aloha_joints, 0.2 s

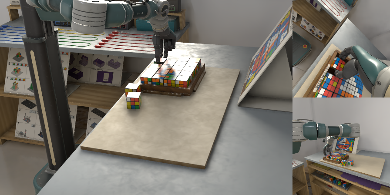R joints 86 35 -100 111 91 -56 -19, 427 17 68, 1 -20 -98, -4 98 -20, 48, tips 15 15 125, 24 78 126, 7 79 126, -10 41 62, -22 39 57. Torso joints 640. Base. Camera 942 -1361 657, -35 82 -46, 93 36 -6
[1.507, 0.618, -1.739, 1.936, 1.585, -0.971, -0.335, 0.50, 0.015, 0.015, 0.125, 0.024, 0.078, 0.126, 0.007, 0.079, 0.126, -0.010, 0.041, 0.062, -0.022, 0.039, 0.057, 0.640, 0.000, 0.000, 0.000]

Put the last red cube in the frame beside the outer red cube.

[1.535, 0.601, -1.753, 1.934, 1.581, -1.030, -0.310, 0.51, 0.015, 0.015, 0.125, 0.024, 0.078, 0.125, 0.007, 0.078, 0.126, -0.010, 0.041, 0.064, -0.021, 0.039, 0.058, 0.640, 0.000, 0.000, 0.000]
